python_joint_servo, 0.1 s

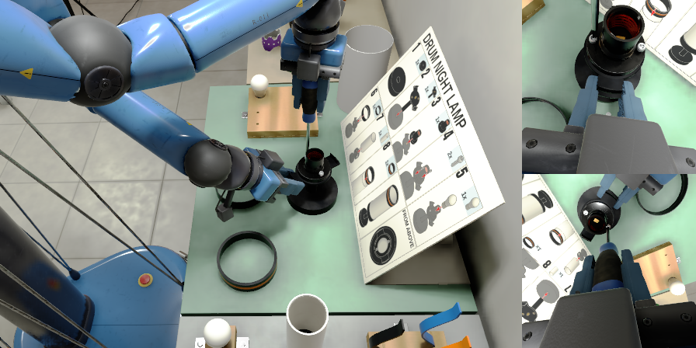R joints -34 46 50 0 -98 139, 583 118 1049, -1 -1 -100, -96 27 1, 30. L joints -34 10 67 -46 -63 81, 550 69 881, 61 36 -71, 51 -86 0, 28. Torso joints 832. Base. Camera 525 -444 1554, -4 62 -78, 100 1 -5
right.servo_j([-0.587, 0.808, 0.881, -0.004, -1.709, 2.432])
right.gripper.move(0.030)
left.servo_j([-0.597, 0.181, 1.166, -0.802, -1.104, 1.412])
left.gripper.move(0.028)
torso.move(0.832)
base.move(0.000, 0.000, 0.000)

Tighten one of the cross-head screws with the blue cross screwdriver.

right.servo_j([-0.589, 0.811, 0.895, -0.009, -1.726, 2.120])
right.gripper.move(0.020)
left.servo_j([-0.595, 0.182, 1.164, -0.801, -1.101, 1.414])
left.gripper.move(0.000)
